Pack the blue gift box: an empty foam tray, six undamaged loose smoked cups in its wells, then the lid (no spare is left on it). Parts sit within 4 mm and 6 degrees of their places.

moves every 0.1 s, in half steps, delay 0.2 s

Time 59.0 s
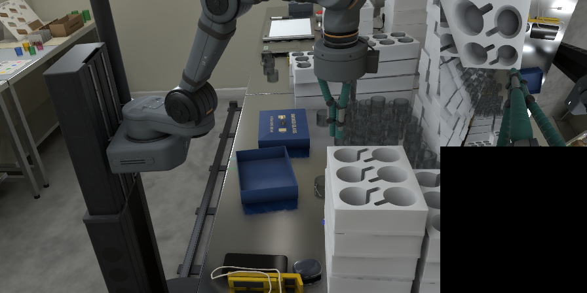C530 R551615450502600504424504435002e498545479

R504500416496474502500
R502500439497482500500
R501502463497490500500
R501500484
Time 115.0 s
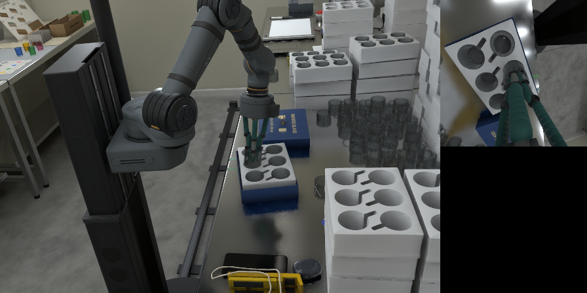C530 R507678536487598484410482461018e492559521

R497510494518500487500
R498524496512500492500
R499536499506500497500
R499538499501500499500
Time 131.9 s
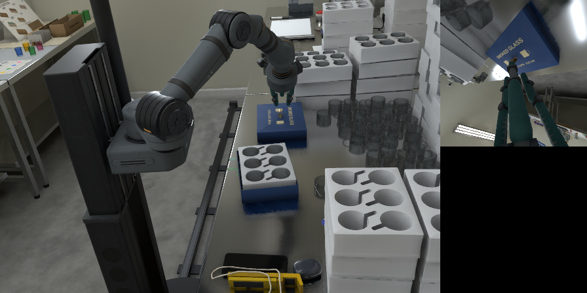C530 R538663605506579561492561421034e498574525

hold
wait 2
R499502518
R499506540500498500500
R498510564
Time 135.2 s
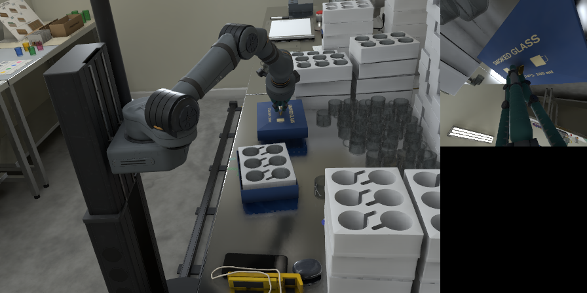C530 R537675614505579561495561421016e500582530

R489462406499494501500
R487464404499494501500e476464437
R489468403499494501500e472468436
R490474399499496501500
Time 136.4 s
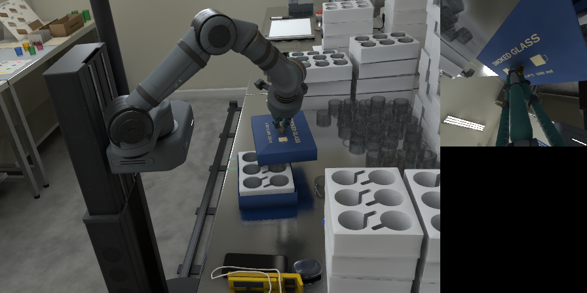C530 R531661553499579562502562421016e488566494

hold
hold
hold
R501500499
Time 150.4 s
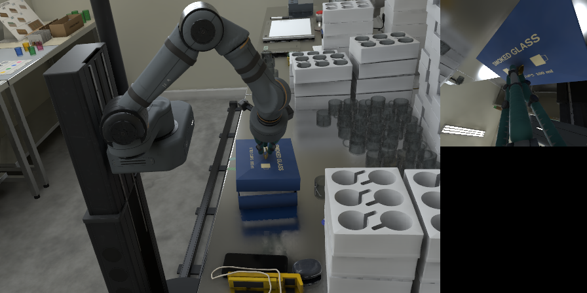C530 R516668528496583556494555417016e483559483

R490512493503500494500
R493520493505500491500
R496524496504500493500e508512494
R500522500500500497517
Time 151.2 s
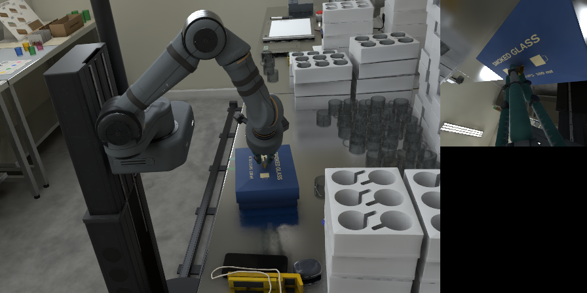C530 R514675527501581558497558419024e484564482

R500500500
hold
hold
hold
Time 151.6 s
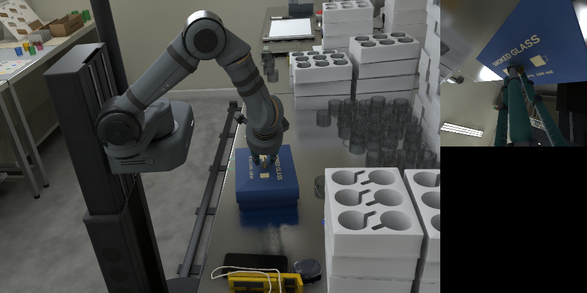C530 R515675527501581558497558419034e484564482

hold
R500482497
R500460494500500500540
R499434486500500500540
R499414480500500500540
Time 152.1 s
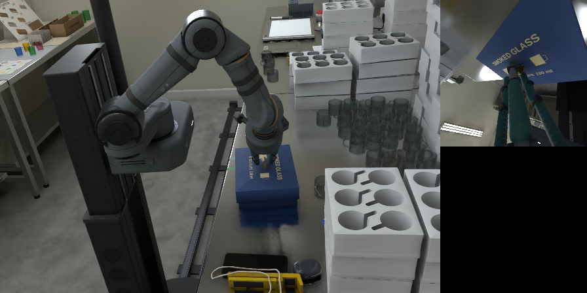C530 R514673527501581558497558419034e483563481

R499404475500500500540
R499404472500498503540
R499412472500498503540
R500422476501500501540
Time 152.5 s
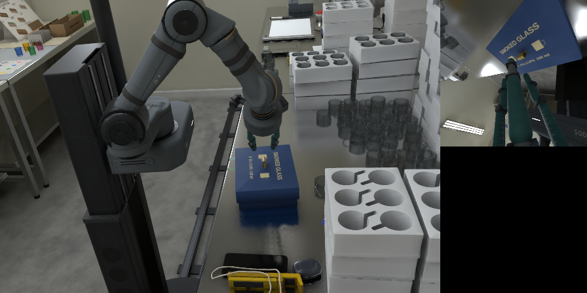C530 R514656523502582558497558419053e474551478

R499442483500500500539
R498466490
R500484497
hold
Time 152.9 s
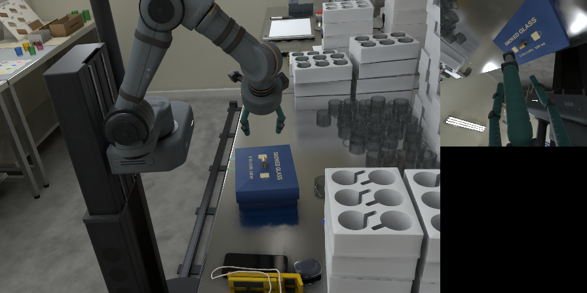C530 R514638517502582558497558418094e464544476

hold
hold
hold
hold
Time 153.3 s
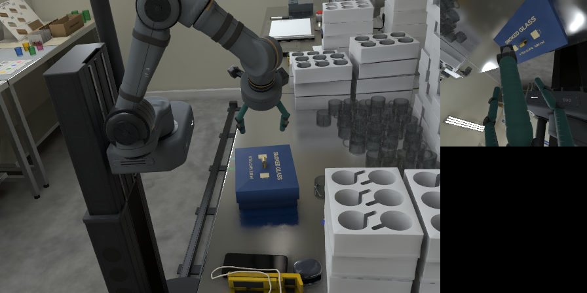C530 R514637517501582558497558418110e464544476

hold
hold
hold
hold
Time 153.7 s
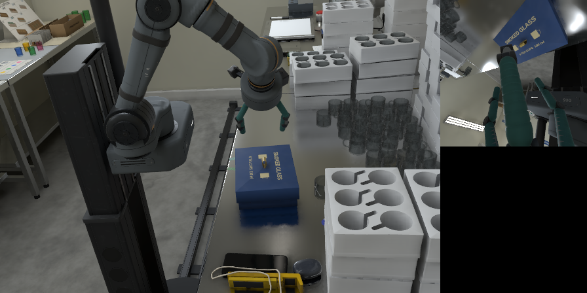C530 R514637517501582558497558418110e464544476

hold
hold
hold
hold
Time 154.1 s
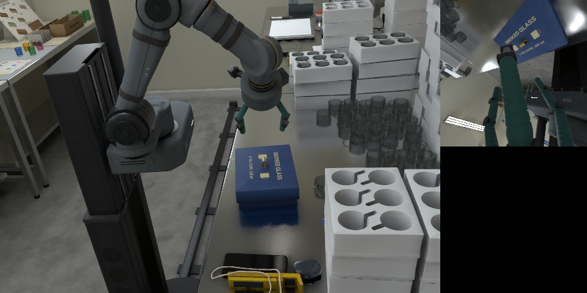C530 R514637517501582558497558418110e464544476

done
